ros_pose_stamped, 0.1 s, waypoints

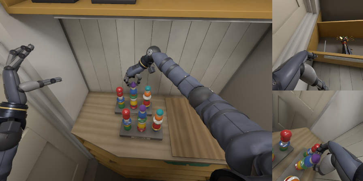R 648 -137 267, -1 0 -100, 22 98 -1, 30, tips 14 25 124, 24 70 125, 7 70 125, -10 40 63, -21 40 57. L 517 183 554, 72 -69 -3, -41 -39 -82, 96, tips 15 12 123, 21 -106 124, 4 -106 125, -13 -107 122, -28 -104 102. Camera 127 -20 787, 66 -17 -73, -25 -97 0
right_pose: {position: {x: 0.6476, y: -0.1367, z: 0.2672}, orientation: {x: -0.110, y: -0.994, z: 0.002, w: 0.002}}
right_gripper: {position: 0.0296}
right_thumb: {thumb_x: 0.0136, thumb_y: 0.0254, thumb_z: 0.1239}
right_index: {index_x: 0.0243, index_y: 0.0705, index_z: 0.1251}
right_middle: {middle_x: 0.0066, middle_y: 0.0695, middle_z: 0.1246}
right_ring: {ring_x: -0.0098, ring_y: 0.0403, ring_z: 0.0630}
right_little: {little_x: -0.0209, little_y: 0.0401, little_z: 0.0566}
left_pose: {position: {x: 0.5170, y: 0.1825, z: 0.5538}, orientation: {x: -0.466, y: 0.548, z: -0.691, w: 0.072}}
left_gripper: {position: 0.0960}
left_thumb: {thumb_x: 0.0151, thumb_y: 0.0120, thumb_z: 0.1231}
left_index: {index_x: 0.0211, index_y: -0.1057, index_z: 0.1242}
left_middle: {middle_x: 0.0040, middle_y: -0.1062, middle_z: 0.1253}
left_ring: {ring_x: -0.0125, ring_y: -0.1069, ring_z: 0.1215}
left_little: {little_x: -0.0281, little_y: -0.1044, little_z: 0.1022}

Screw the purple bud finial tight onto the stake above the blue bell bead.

right_pose: {position: {x: 0.6476, y: -0.1367, z: 0.2652}, orientation: {x: -0.227, y: -0.974, z: 0.002, w: 0.003}}
right_gripper: {position: 0.0157}
right_thumb: {thumb_x: 0.0166, thumb_y: 0.0452, thumb_z: 0.1186}
right_index: {index_x: 0.0227, index_y: 0.0589, index_z: 0.1221}
right_middle: {middle_x: 0.0063, middle_y: 0.0598, middle_z: 0.1216}
right_ring: {ring_x: -0.0098, ring_y: 0.0403, ring_z: 0.0607}
right_little: {little_x: -0.0209, little_y: 0.0400, little_z: 0.0547}
left_pose: {position: {x: 0.5173, y: 0.1827, z: 0.5534}, orientation: {x: -0.466, y: 0.548, z: -0.691, w: 0.072}}
